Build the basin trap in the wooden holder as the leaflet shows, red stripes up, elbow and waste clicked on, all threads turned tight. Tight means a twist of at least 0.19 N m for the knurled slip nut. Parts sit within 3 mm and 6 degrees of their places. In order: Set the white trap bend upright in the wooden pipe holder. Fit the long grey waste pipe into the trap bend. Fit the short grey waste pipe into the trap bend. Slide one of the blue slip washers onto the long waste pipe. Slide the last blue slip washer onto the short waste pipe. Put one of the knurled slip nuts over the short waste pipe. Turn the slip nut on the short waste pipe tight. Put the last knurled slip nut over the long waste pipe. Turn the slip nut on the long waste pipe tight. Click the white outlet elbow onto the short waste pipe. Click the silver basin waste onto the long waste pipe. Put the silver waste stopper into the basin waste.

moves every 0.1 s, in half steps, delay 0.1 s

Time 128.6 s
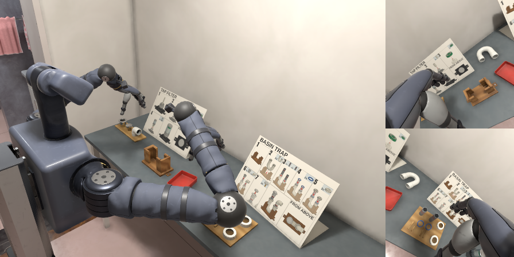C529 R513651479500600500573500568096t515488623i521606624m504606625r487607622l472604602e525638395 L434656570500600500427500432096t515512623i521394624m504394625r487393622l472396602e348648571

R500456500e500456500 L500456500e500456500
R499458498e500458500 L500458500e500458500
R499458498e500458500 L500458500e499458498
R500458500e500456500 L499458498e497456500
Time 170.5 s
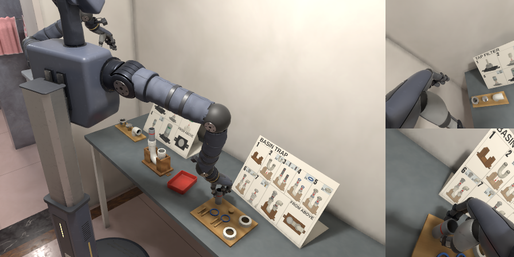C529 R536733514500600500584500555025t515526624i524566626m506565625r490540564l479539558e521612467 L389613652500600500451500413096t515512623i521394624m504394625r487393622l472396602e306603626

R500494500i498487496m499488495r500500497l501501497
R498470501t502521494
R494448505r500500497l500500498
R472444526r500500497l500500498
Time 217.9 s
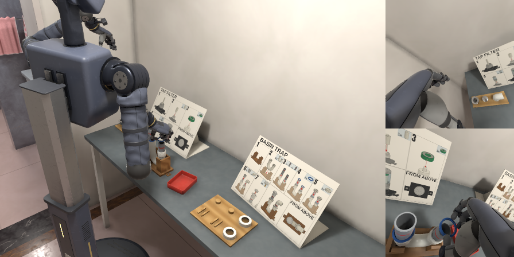C529 R466702575495599515595500530022t517521607i517571608m506544568r490542560l479541554e453675482 L389613652500600500451500413096t515512623i521394624m504394625r487393622l472396602e306603626

R500502500
R502514499
R500528497502500499500
R500530497
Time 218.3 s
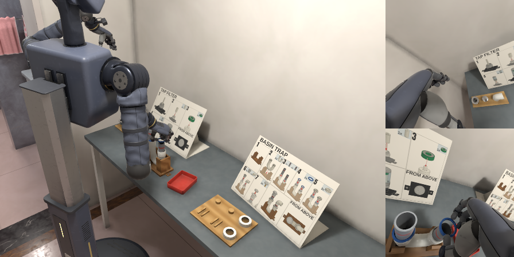C529 R466705575496599515595500530022t517521607i517571608m506544568r490542560l479541554e453675481 L389613652500600500451500413096t515512623i521394624m504394625r487393622l472396602e306603626

R499522498504500502500
R499516498512500503500
R500510497519500506500
R502508496526500508500e515484454
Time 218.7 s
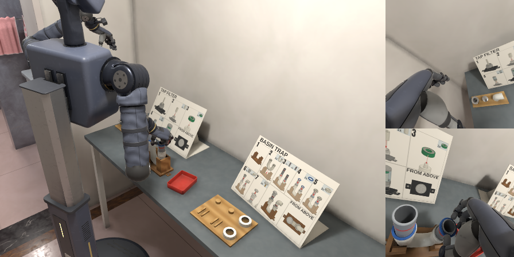C529 R466709575494598521595500530022t517521607i517571608m506544568r490542560l479541554e453674478 L389613652500600500451500413096t515512623i521394624m504394625r487393622l472396602e306603626

R502510496532500509500
R502512496533500510500
R500512497533500510500
R500514497530500510500
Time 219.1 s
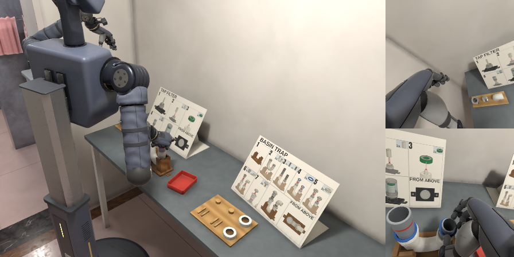C529 R466711575487590542595500530022t517521607i517571608m506544568r490542560l479541554e456670468 L389613652500600500451500413096t515512623i521394624m504394625r487393622l472396602e306603626

R500518497526500508500
R500528497516500505500
R499534498
R499524498e498502501
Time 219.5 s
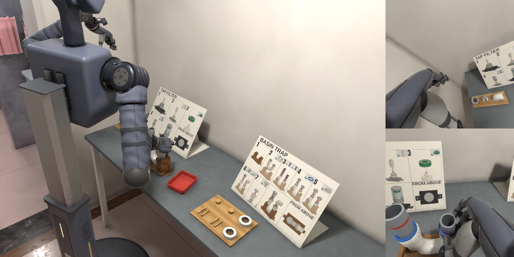C529 R466716575482581555595500530022t517521607i517571608m506544568r490542560l479541554e455667461 L389613652500600500451500413096t515512623i521394624m504394625r487393622l472396602e306603626

Re503500500
R500502500
hold
R500500500i500498499
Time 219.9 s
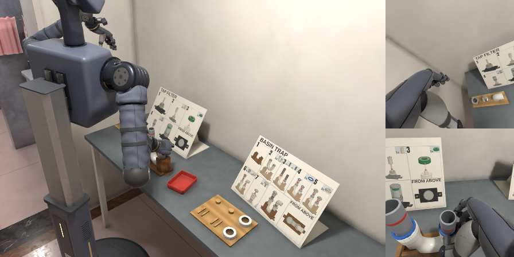C529 R466718575483581555595500530022t517521607i517571608m506544568r490542560l479541554e455667461 L389613652500600500451500413096t515512623i521394624m504394625r487393622l472396602e306603626

Ri500499500
Rt500499500i500501500
Rt500498500i500502500
Rt499496500i500503500
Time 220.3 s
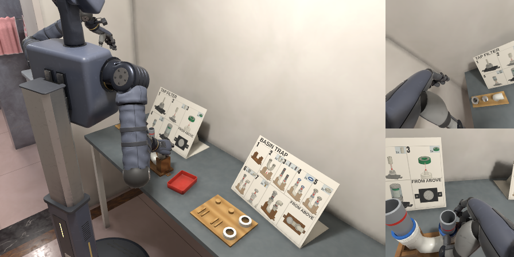C529 R466718575483581555595500530022t517520607i517572608m506544568r490542560l479541554e455667461 L389613652500600500451500413096t515512623i521394624m504394625r487393622l472396602e306603626

Rt498492504i498509504m500500503r500500502l500500502
Rm500500504r500498503
Rt499496503m500500505r500498503
Rr500499503l500500502
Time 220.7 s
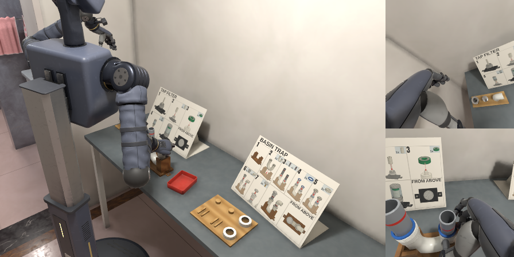C529 R466718575483581555595500530034t515513610i515580612m506544571r490541562l479541556e455667461 L389613652500600500451500413096t515512623i521394624m504394625r487393622l472396602e306603626

R502500496
R502500493m500500501r500500502
R502500493r500500502l500499501
hold
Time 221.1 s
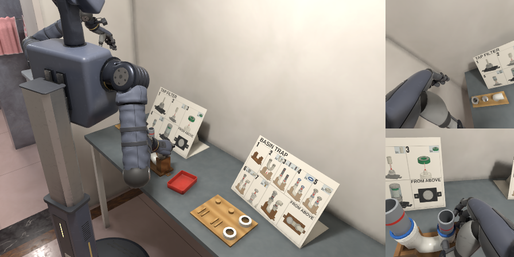C529 R466718575482581555595500530035t515512611i515581612m506544574r490540565l479541558e455666461 L389613652500600500451500413096t515512623i521394624m504394625r487393622l472396602e306603626

hold
Rl500499501
R500498500t500498502i500503504
R500476500t500494510i500511514
R500448500t500486513i500513513
R502426499t500489510e517494492
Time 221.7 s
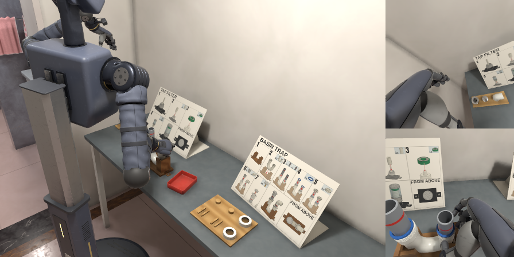C529 R466716574483581555595500530040t515510615i514586619m506544574r490540566l478539559e455666460 L389613652500600500451500413096t515512623i521394624m504394625r487393622l472396602e306603626

R506418495499502498500t501494504i500504501e521494494
R527440472492510499500t501497501
R551476444483518498500t500498500
R563504427480522497500
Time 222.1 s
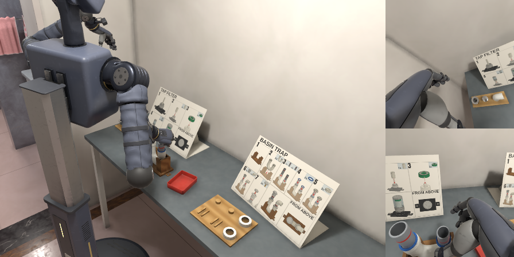C529 R469701572485583554596500527056t516499625i515596626m506544574r490540566l478539559e459664458 L389613652500600500451500413096t515512623i521394624m504394625r487393622l472396602e306603626

R568518424480522497500e515474466
R568524421479522499500e520472467
R570524420479522499500e517472470
R568526421480522497500e514470469
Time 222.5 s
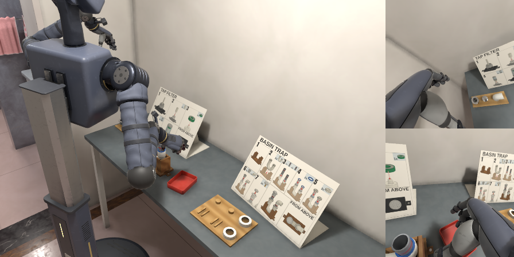C529 R484704555494590542599501511058t515497625i514597626m506544574r490540566l478539559e462659451 L389613652500600500451500413096t515512623i521394624m504394625r487393622l472396602e306603626

R567526419482520499500e514468469
R566526418482518499500e515468471
R563526417482518499500e514468472
R564526416484518499500e515466474
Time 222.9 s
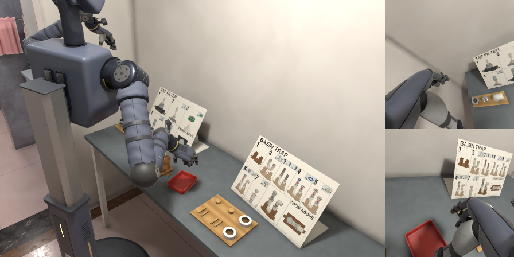C529 R499710537500595530600501496058t515497625i514597626m506544574r490540566l478539559e465651444 L389613652500600500451500413096t515512623i521394624m504394625r487393622l472396602e306603626

R563526417486516501500e513466475
R562526416486516501500e513468478
R559526413486516501500e511470479
R558526411487514502500e511470482
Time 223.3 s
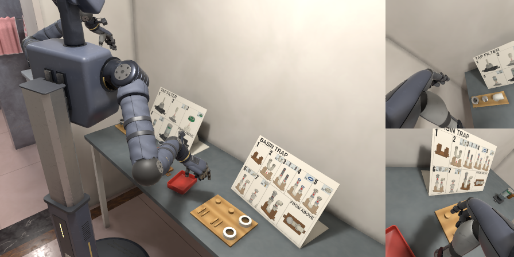C529 R513715518503598519599500483058t515497625i514597626m506544574r490540566l478539559e468644438 L389613652500600500451500413096t515512623i521394624m504394625r487393622l472396602e306603626

R558524411488514501500e511472484
R558524411488514501500e510474487
R555526411490514503500e512476489
R554524409491514502500e513478490
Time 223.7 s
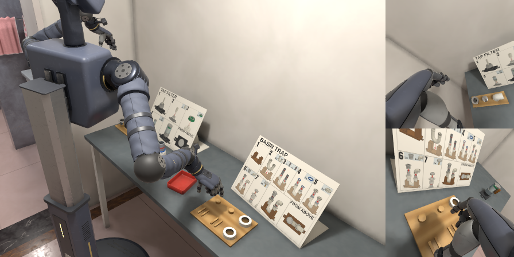C529 R526721499503600510596500473058t515497625i514597626m506544574r490540566l478539559e471637434 L389613652500600500451500413096t515512623i521394624m504394625r487393622l472396602e306603626

R553524407491514502500e512480493
R551524409492512503500e514482495
R550524410492512503500e515484496
R537528429494508502500e512498503
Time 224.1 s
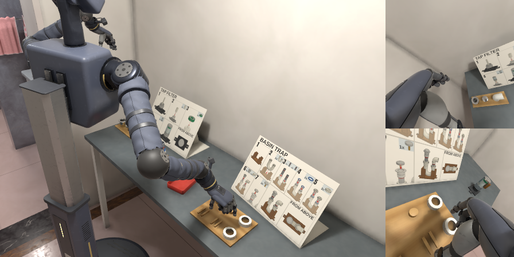C529 R538727478501600503593500463058t515497625i514597626m506544574r490540566l478539559e474633433 L389613652500600500451500413096t515512623i521394624m504394625r487393622l472396602e306603626

R523532457496506501500e507510510
R510524480
hold
hold
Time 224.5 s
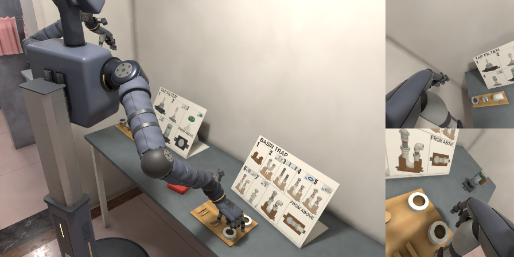C529 R544733467500600500591500459058t515497625i514597626m506544574r490540566l478539559e476633434 L389613652500600500451500413096t515512623i521394624m504394625r487393622l472396602e306603626

R497500500
hold
hold
Ri501500500
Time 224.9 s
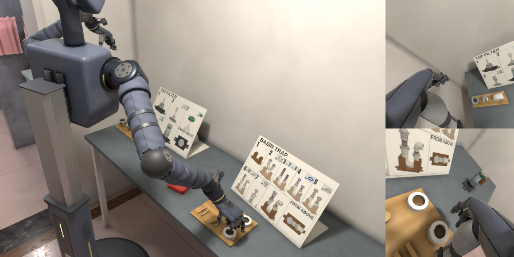C529 R544733467500600500591500459058t515497625i514597626m506544574r490540566l478539559e476634434 L389613652500600500451500413096t515512623i521394624m504394625r487393622l472396602e306603626

Rt500498500i502502500m500500508
Rt500495500i505505500m499506528
Rt500493499i507508499m499532546
Rt500493499i507506499m500554540
Ri502503499m501549521
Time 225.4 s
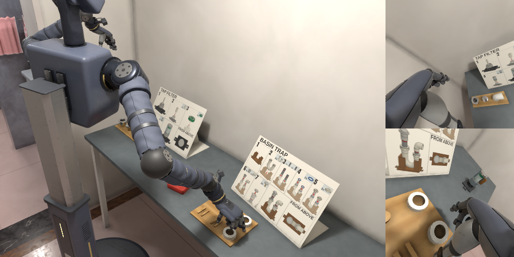C529 R544733467500600500591500459076t515491624i521604625m506561615r490540566l478539559e476634434 L389613652500600500451500413096t515512623i521394624m504394625r487393622l472396602e306603626

Ri502502499m501530503
Ri501501500m501515500
Rm500508500
R500502500t500511501i500496500m500495500
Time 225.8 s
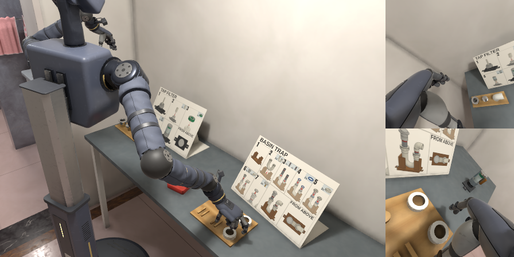C529 R544733467500600500591500459096t515488623i523603625m506602625r490540566l478539559e476634434 L389613652500600500451500413096t515512623i521394624m504394625r487393622l472396602e306603626

R500512500t500511502i500494501m500496500
R500524500t500509501i500493501m500496500
R500528500t500507500i500495500m500495500
R501526502t500505500i500496500m500495500
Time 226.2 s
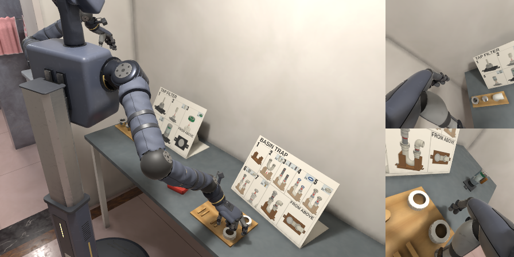C529 R544736467500600500591500459085t515499624i524598626m506600625r490540566l478539559e475637436 L389613652500600500451500413096t515512623i521394624m504394625r487393622l472396602e306603626

R501524502t500505500i500496500m500495500
R500522500t500506500i500496500m500495500
R499516498i500496500m500495500
R500510500t500505500i500496500m500495500
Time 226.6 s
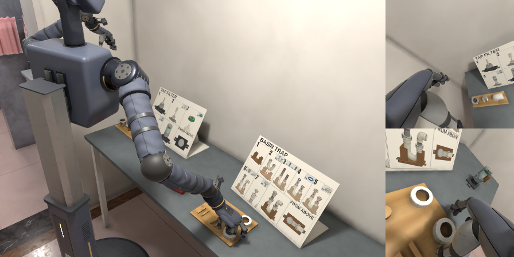C529 R544742467500600500591500459071t515506624i523592626m506593625r490540566l478539559e475640438 L389613652500600500451500413096t515512623i521394624m504394625r487393622l472396602e306603626

Rt500505500i500496500m500495500
Ri500496500m500495500
Rt500504500i500496500m500495500
Rt500504500i500496500m500495500
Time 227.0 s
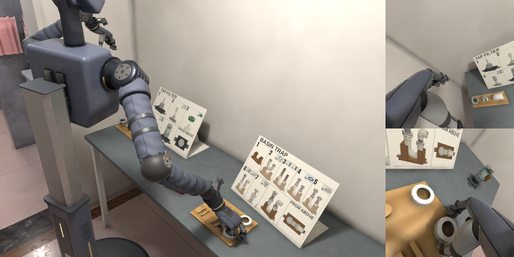C529 R544742467500600500591500459062t515511624i523588626m506588625r490540566l478539559e475641438 L389613652500600500451500413096t515512623i521394624m504394625r487393622l472396602e306603626

Ri500496500m500495500
Rt500503500i500496500m500495500
Rt500503500i500496500m500495500
Rt500503500i500495500m500495500
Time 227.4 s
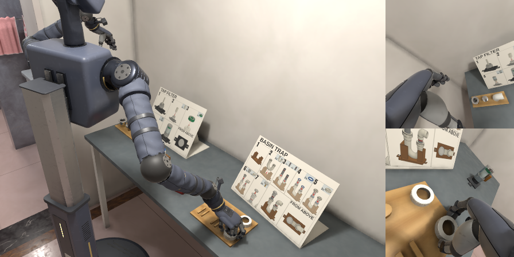C529 R544742467500600500591500459053t515515624i523583626m506581625r490540566l478539559e475641438 L389613652500600500451500413096t515512623i521394624m504394625r487393622l472396602e306603626

Rt500499500i500495500m500500499
Ri500495500m500501500
Rt500508499i500497499m500496499r500500499
Rt501521497i500493499m500490498r500500497l501501498
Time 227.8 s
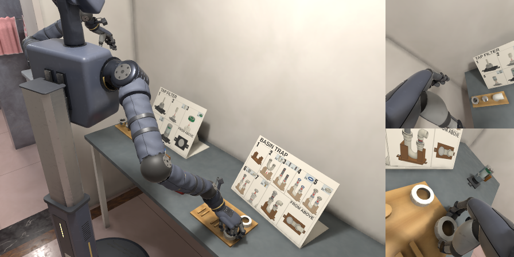C529 R544742467500600500591500459051t515513624i523578626m506580625r490540566l478539559e475641438 L389613652500600500451500413096t515512623i521394624m504394625r487393622l472396602e306603626

Rt502531493i499488498m500485496
Ri499487498r500500497l501501497
R498494504500498500500t502529493i498485498m499484496r500500497
R495474514500494500500r500500497l500500498e506480488
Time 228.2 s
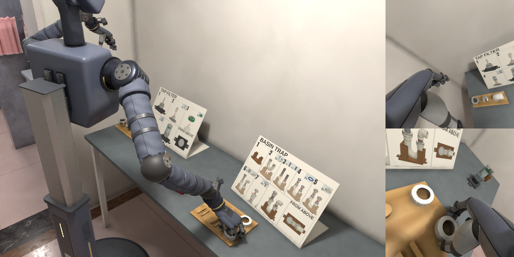C529 R544742467500600500591500459047t515517624i524578625m506579625r490540563l479540557e475641438 L389613652500600500451500413096t515512623i521394624m504394625r487393622l472396602e306603626

R490462530500488500500r500500497l500500498e508472484
R480474563500478500500e508486494
R469488589500468500500r500500497l500501498e509502506
R466492598500464500500e512506509
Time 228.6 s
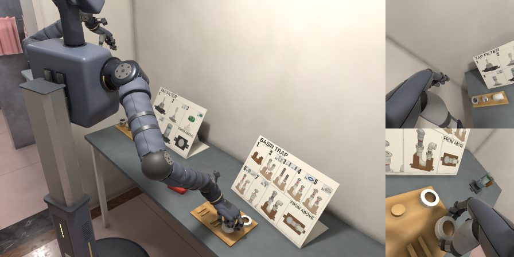C529 R541737475500600500595500468046t515517624i523578625m505578625r490540560l479540554e476637436 L389613652500600500451500413096t515512623i521394624m504394625r487393622l472396602e306603626

R464490598501462502500r500501498l500501498
R461486595501462502500
R457482593501464502500
R456476591502464499500r499501499l500501499e521500511
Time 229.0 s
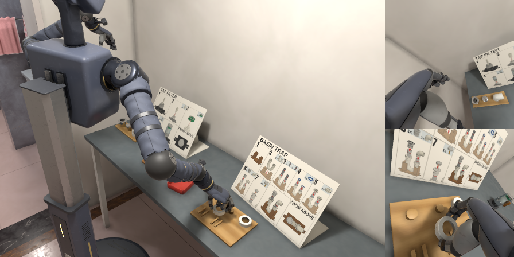C529 R532734498500600500600500499046t515517624i523578625m505578625r491541557l478541552e479639439 L389613652500600500451500413096t515512623i521394624m504394625r487393622l472396602e306603626

R452474589502462499500
R450472586501462502500
R448470584501464502500r500502499
R446466584501464502500e529502518
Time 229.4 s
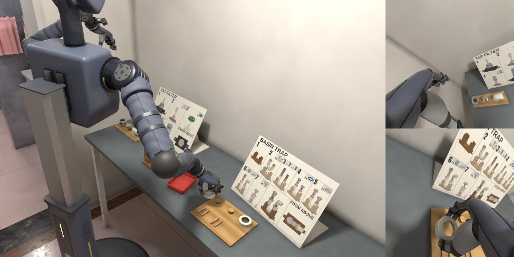C529 R521728518500600500596500526046t515517624i523578625m505578625r490542557l478542551e484640442 L389613652500600500451500413096t515512623i521394624m504394625r487393622l472396602e306603626

R443464581500462500500e534502522
R442462579500462500500e531504524
R441460577501464502500e526508528
R437458576501464502500e526512531
